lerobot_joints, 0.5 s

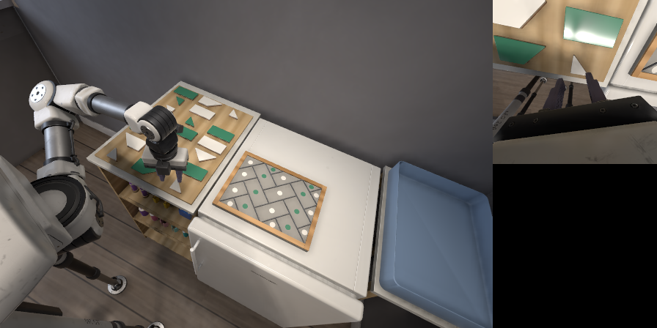R joints -70 99 59 142 59 101 63, 496 -15 924, 0 0 -100, 64 -77 0, 41. Torso joints 505. Base. Camera 302 -382 1537, 52 31 -80, 65 -75 13
{"j1.pos": -69.8, "j2.pos": 99.1, "j3.pos": 59.0, "j4.pos": 141.5, "j5.pos": 59.4, "j6.pos": 101.0, "j7.pos": 62.8, "grip.pos": 37, "t1.pos": 505.2, "forward.pos": 0.0, "left.pos": 0.0, "turn_left.pos": 0.0}

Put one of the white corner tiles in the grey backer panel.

{"j1.pos": -103.3, "j2.pos": 92.2, "j3.pos": 59.1, "j4.pos": 141.8, "j5.pos": 63.6, "j6.pos": 107.0, "j7.pos": 83.8, "grip.pos": 37, "t1.pos": 504.9, "forward.pos": 0.0, "left.pos": 0.0, "turn_left.pos": 0.0}
